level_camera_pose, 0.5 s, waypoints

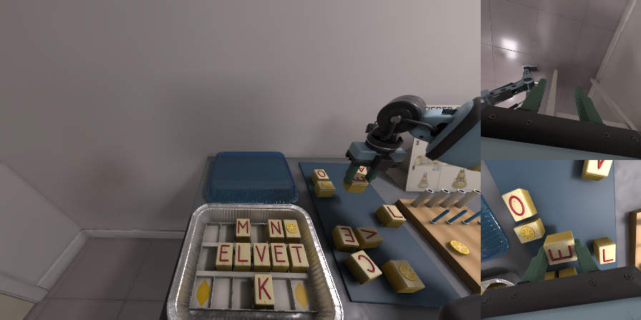R 351 347 341, -1 100 1, 100 1 -9, 44. L -415 294 59, 0 100 1, 1 -1 100, 50. Base. Head -10 38. Camera 453, 0 62 78, 100 0 0
R588587335499600501600501491044 L396573265500600501501499600050 B500500500 E500500

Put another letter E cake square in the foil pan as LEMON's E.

R556583326500600501593500462040 L396574265
